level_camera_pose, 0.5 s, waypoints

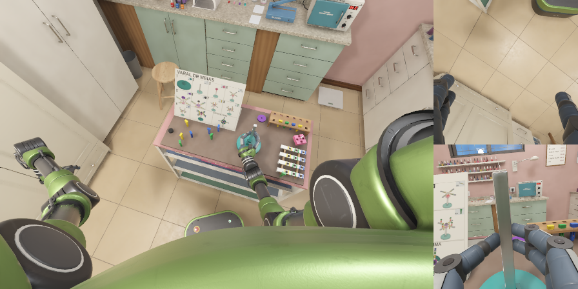R 195 864 485, 32 -1 95, 95 -1 -32, 10, tips 0 -13 144, 12 13 146, -12 13 146. L -667 832 208, 0 100 0, 22 0 -98, 126, tips 0 75 145, 12 -74 147, -12 -74 147. Base. Camera 1021, 0 90 44, 100 0 0
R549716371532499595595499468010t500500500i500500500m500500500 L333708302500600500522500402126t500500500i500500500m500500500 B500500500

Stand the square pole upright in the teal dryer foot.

R549719371534501594594499466000t500522490i500479490m500478489
